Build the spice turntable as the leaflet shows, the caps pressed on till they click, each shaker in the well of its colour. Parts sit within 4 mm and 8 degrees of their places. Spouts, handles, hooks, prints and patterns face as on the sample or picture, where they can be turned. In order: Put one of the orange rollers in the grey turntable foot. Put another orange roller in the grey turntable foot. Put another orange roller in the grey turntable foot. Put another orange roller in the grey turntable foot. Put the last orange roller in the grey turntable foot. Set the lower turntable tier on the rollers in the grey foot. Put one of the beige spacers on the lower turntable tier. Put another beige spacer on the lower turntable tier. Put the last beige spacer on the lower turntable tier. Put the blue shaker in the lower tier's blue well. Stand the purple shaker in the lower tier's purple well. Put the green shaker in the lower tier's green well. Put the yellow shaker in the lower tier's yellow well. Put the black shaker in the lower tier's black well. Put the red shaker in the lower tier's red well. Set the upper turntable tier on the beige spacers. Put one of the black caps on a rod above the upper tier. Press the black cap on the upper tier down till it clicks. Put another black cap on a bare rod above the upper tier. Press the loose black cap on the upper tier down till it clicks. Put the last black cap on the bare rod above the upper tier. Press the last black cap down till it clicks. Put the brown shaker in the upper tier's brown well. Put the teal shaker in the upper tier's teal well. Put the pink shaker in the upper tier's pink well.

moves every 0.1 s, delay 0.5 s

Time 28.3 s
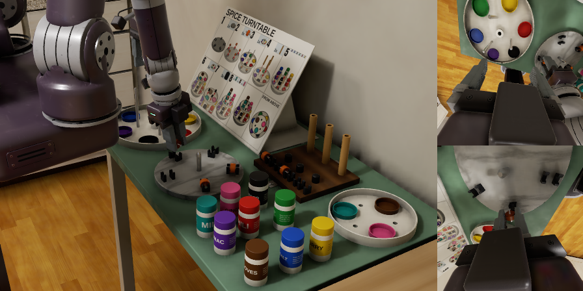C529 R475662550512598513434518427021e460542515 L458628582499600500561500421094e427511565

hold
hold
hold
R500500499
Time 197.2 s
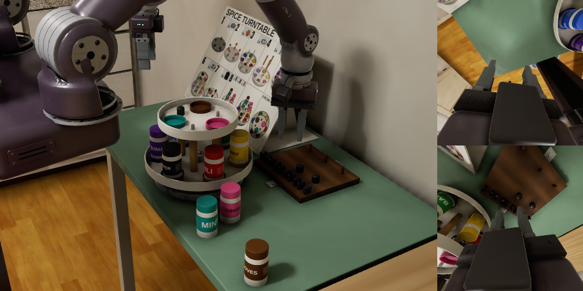C529 R543651537499600498598501480031e503545508 L454628596500600500492500400060e425512572

R499501500
hold
hold
hold
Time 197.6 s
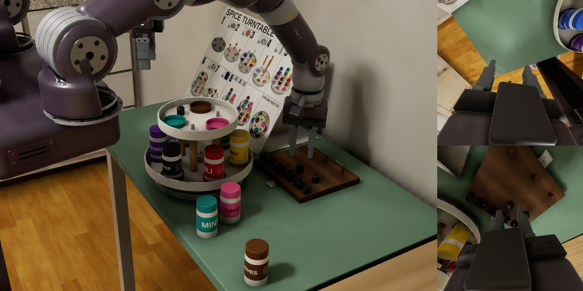C529 R549659536499600499598501482031e507554508 L454628596500600500492500400060e425512572

R499506500501500500500
R499513500
R500515499
R499514499
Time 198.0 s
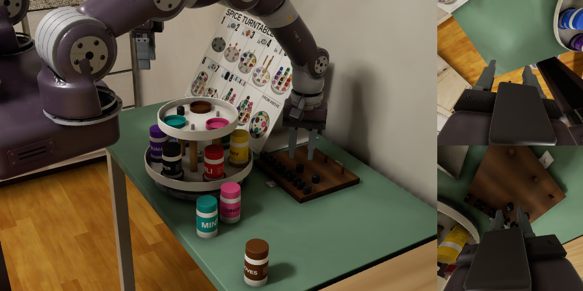C529 R549660536500600499598500483031e507556508 L454628596500600500492500400060e425512572

R499512499
R499509500
R499505500
hold
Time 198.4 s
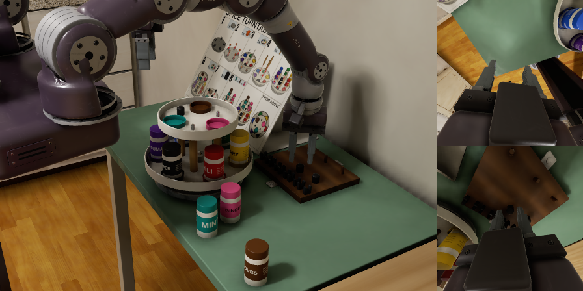C529 R549664536500600499598500483031e508558509 L454628596500600500492500400060e425512572

hold
R499499499501501500469
hold
R500499499500500500500
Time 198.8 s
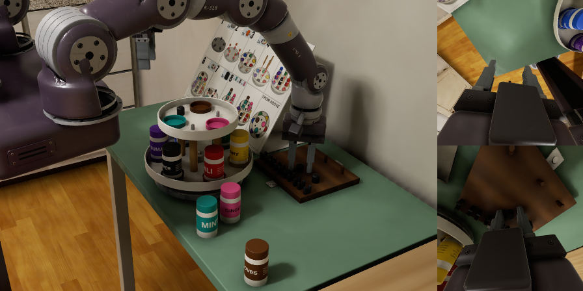C529 R549669536499600499598501483031e508563509 L454628596500600500492500400060e425512572

hold
R499499500
hold
hold
hold
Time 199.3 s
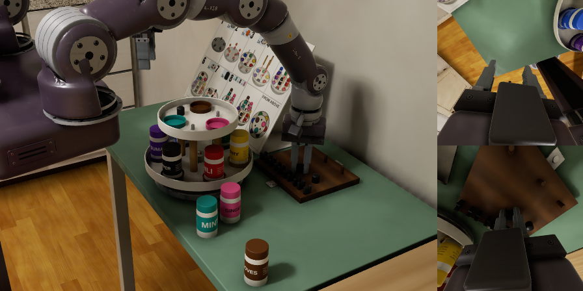C529 R549670536499600500598501482017e509563509 L454628596500600500492500400060e425512572

R499491499
R499483499
R497480500500499500500
R495480500500497500500
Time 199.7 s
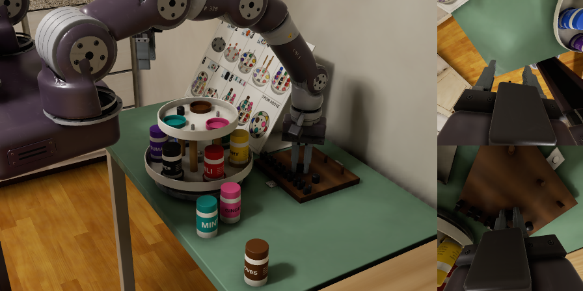C529 R549670536499600500598501482016e509563509 L454628596500600500492500400060e425512572

R487475501500494500500
R479468502500492500500
R471462502499490500500
R466459502500488500500
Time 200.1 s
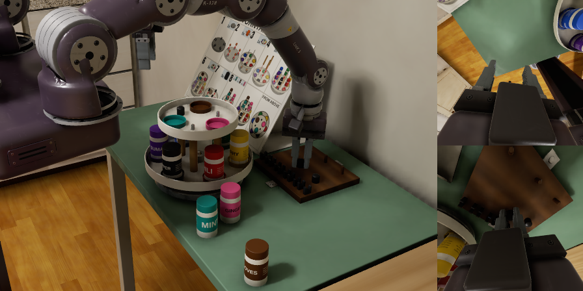C529 R549665536500600500598500482016e508560508 L454628596500600500492500400060e425512572

R462459503500487501500
R461460503499488501500
R459462504499488501500
R458465504500488501500
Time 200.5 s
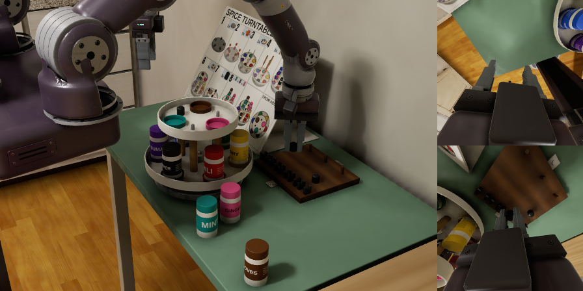C529 R543654537501600500600499492016e504548508 L455628596500600500492500400060e425512572

R461472503500489501500
R465481502500491501500
R473491502499493501500
R479497502499495501500
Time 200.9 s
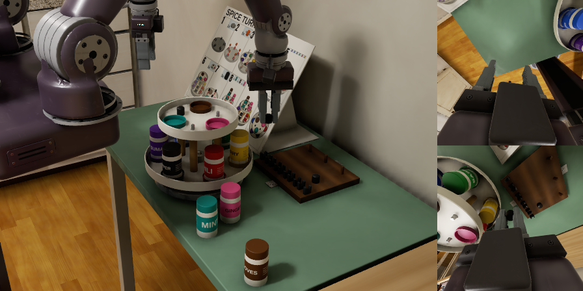C529 R527637538501600500600499510016e493530507 L454628596500600500492500400060e425512572

R478503502500495501500
R476506501501495500500
R482508500500496500500
R490507500500497500500
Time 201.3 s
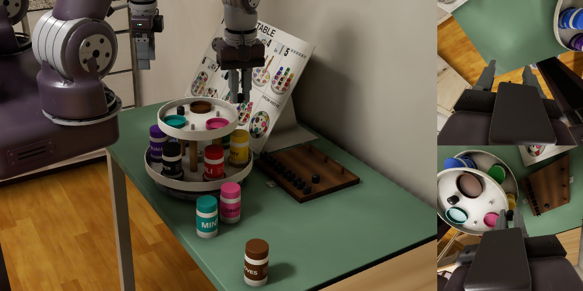C529 R511626540501600501597499525016e481518505 L454628596500600500492500400060e425512572

R496506500
hold
R500501499
hold
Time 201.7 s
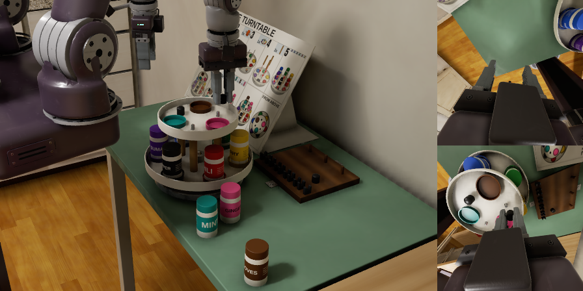C529 R502628541501600500595499532016e476516506 L454628597500600500492500400060e425512572

hold
hold
R499500500
R499503500
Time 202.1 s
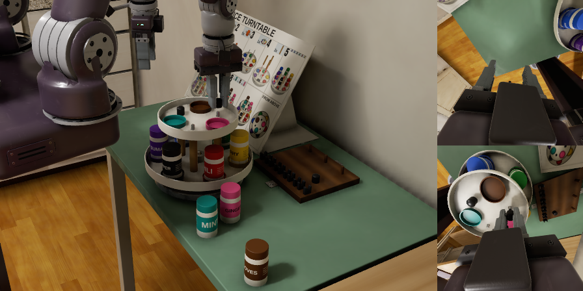C529 R501631541501600500594499534016e475517508 L454628597500600500492500400060e425512572

R499505499
R499505499
R499505499
R499505499
R499505499
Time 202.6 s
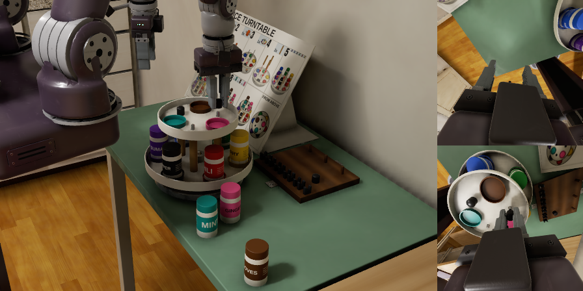C529 R500631541501600500594499533016e476518508 L454628596500600500492500400060e425512572

R499506499e504502505 Le499501500
R500499499
hold
hold
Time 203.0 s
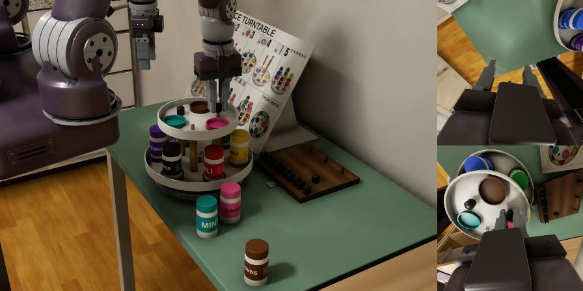C529 R500634541501600500594499533016e476519509 L454628596500600500492500400060e425512572

R499499499
hold
hold
hold
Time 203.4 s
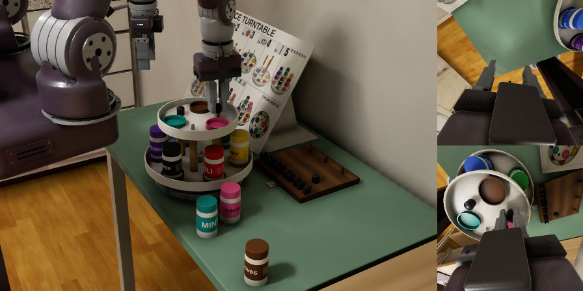C529 R500634541501600500594499533016e477519510 L454629596500600500492500400060e425512572

R499499500
hold
R499501500
R499503499
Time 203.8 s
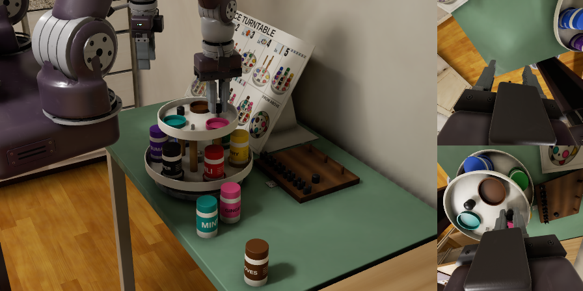C529 R500634541501600500594499533016e477519510 L454628596500600500492500400060e425512572

R499504499
R499505499
R498503500
R498501502
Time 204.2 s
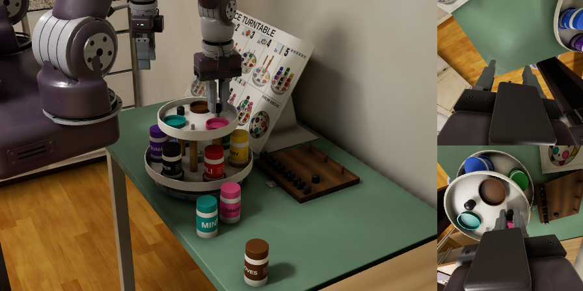C529 R500634541501600500594499533016e477519510 L454628597500600500492500400060e425512572

R497500502
R497500502
R498502502
R499504501
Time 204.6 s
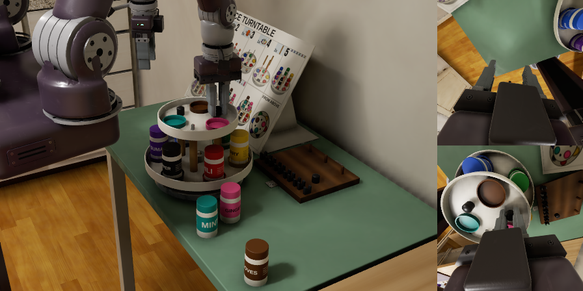C529 R500636541501600500594499533016e477520511 L454628596500600500492500400060e425512572

R499499499
R499499499
hold
hold
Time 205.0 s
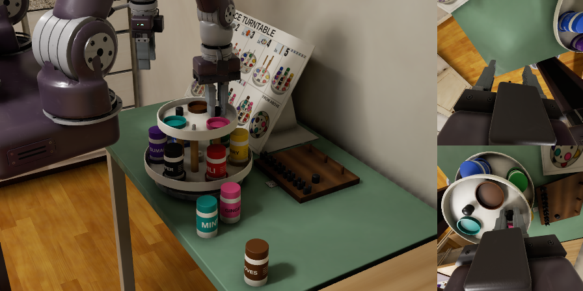C529 R500636542501600500594499533016e477521511 L454628596500600500492500400060e425512572

hold
hold
hold
R499499500500500500510
